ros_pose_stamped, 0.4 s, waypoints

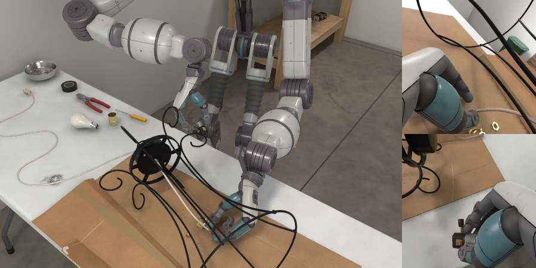R 532 49 855, 7 56 -83, 52 -73 -44, 20, tips 22 37 153, 30 78 154, 6 78 154. L 860 230 768, 56 -62 -54, -67 -73 14, 7, tips 21 -39 153, 23 -77 155, 9 -54 93. Camera 1541 467 1667, -73 -30 -61, -38 92 0
right_pose: {position: {x: 0.5315, y: 0.0491, z: 0.8550}, orientation: {x: -0.923, y: -0.251, z: -0.111, w: 0.271}}
right_gripper: {position: 0.0205}
right_thumb: {thumb_x: 0.0221, thumb_y: 0.0369, thumb_z: 0.1529}
right_index: {index_x: 0.0304, index_y: 0.0776, index_z: 0.1541}
right_middle: {middle_x: 0.0064, middle_y: 0.0779, middle_z: 0.1543}
left_pose: {position: {x: 0.8601, y: 0.2297, z: 0.7683}, orientation: {x: 0.830, y: -0.288, z: 0.419, w: 0.229}}
left_gripper: {position: 0.0068}
left_thumb: {thumb_x: 0.0214, thumb_y: -0.0387, thumb_z: 0.1535}
left_index: {index_x: 0.0234, index_y: -0.0774, index_z: 0.1550}
left_middle: {middle_x: 0.0086, middle_y: -0.0544, middle_z: 0.0929}

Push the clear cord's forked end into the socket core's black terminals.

right_pose: {position: {x: 0.5316, y: 0.0490, z: 0.8550}, orientation: {x: -0.923, y: -0.251, z: -0.111, w: 0.271}}
right_gripper: {position: 0.0060}
right_thumb: {thumb_x: 0.0254, thumb_y: 0.0680, thumb_z: 0.1411}
right_index: {index_x: 0.0294, index_y: 0.0579, index_z: 0.1470}
right_middle: {middle_x: 0.0066, middle_y: 0.0666, middle_z: 0.1499}
left_pose: {position: {x: 0.8643, y: 0.2200, z: 0.7740}, orientation: {x: 0.830, y: -0.288, z: 0.419, w: 0.228}}
left_gripper: {position: 0.0067}
left_thumb: {thumb_x: 0.0213, thumb_y: -0.0387, thumb_z: 0.1535}
left_index: {index_x: 0.0228, index_y: -0.0775, index_z: 0.1550}
left_middle: {middle_x: 0.0085, middle_y: -0.0544, middle_z: 0.0922}
